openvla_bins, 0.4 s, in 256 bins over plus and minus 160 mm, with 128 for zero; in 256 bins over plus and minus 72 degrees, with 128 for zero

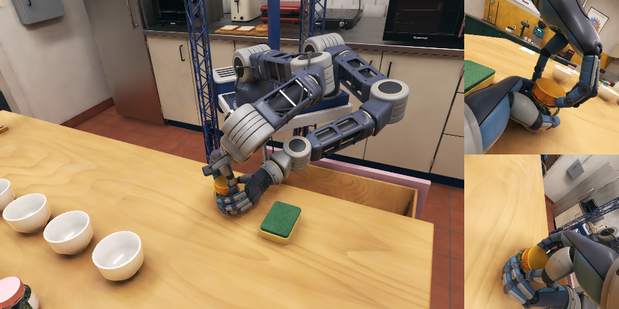R -20 65 769, 7 82 56, -47 -47 75, 46, tips 8 10 104, 19 67 105, 4 70 105, -11 64 103. L -21 95 794, -94 25 25, 7 -56 82, 52, tips 11 -8 104, 18 -71 105, 4 -73 105, -10 -75 102. Camera 1456, -7 -83 -56

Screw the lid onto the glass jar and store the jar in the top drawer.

128 128 128 128 128 128 93 129 128 127 128 128 128 128 128 128 128 130 128 128 128 128 128 128 128 212 126 154 130 129 109 129 128 113 129 128 117 128
